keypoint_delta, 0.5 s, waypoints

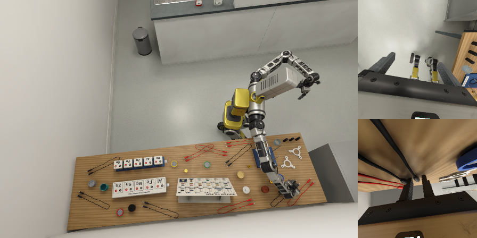R 856 1672 173, 62 64 45, -58 0 81, 23. L 956 1436 887, 0 100 0, -16 0 -99, 110. Base. Camera 2467, -5 91 42, 100 5 0

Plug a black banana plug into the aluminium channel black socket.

R502499500485502518512502480 L500500500 B500500500
